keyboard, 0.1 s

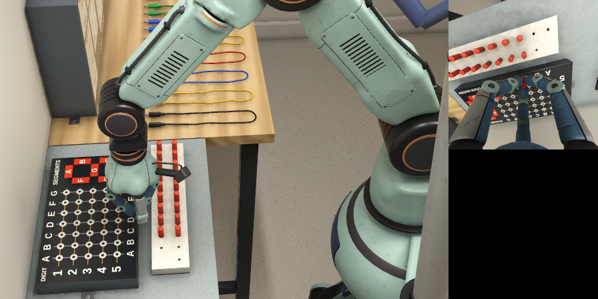R -151 952 767, 1 100 0, -65 1 -76, 5, tips 0 -10 146, 10 5 146, -10 6 146. Base. Camera 1036, 0 72 70, 100 -1 0

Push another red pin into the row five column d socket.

> a12 f3 w6 x5
